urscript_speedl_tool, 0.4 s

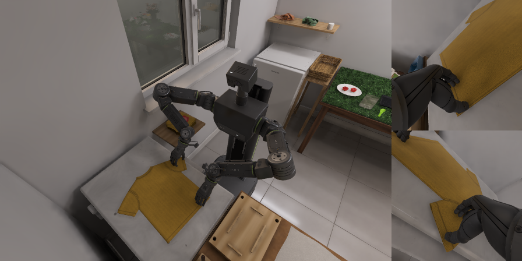R -127 977 671, 0 100 0, -68 0 -73, 46, tips 13 10 105, 18 69 106, 3 69 105, -10 69 102, -24 71 92. L 6 977 444, 0 100 0, 69 0 73, 46, tips 13 -10 105, 18 -68 106, 3 -69 105, -10 -69 102, -24 -71 92. Base. Camera 1843, -2 72 69, 100 3 0

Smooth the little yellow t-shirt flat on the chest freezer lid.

speedl(in_tool([0.000, 0.001, 0.003, 0.00, 0.00, 0.00]), a=5) # right
rq_move(110) # right
set_thumb([0.000, 0.000, 0.000]) # right
set_index([0.000, 0.000, 0.000]) # right
set_middle([0.000, 0.000, 0.000]) # right
set_ring([0.000, 0.000, 0.000]) # right
set_little([0.000, 0.000, 0.000]) # right
speedl(in_tool([-0.001, 0.001, 0.003, 0.00, 0.00, 0.00]), a=5) # left
rq_move(110) # left
set_thumb([0.000, 0.000, 0.000]) # left
set_index([0.000, 0.000, 0.000]) # left
set_middle([0.000, 0.000, 0.000]) # left
set_ring([0.000, 0.000, 0.000]) # left
set_little([0.000, 0.000, 0.000]) # left
set_base([0.000, 0.000, 0.000])
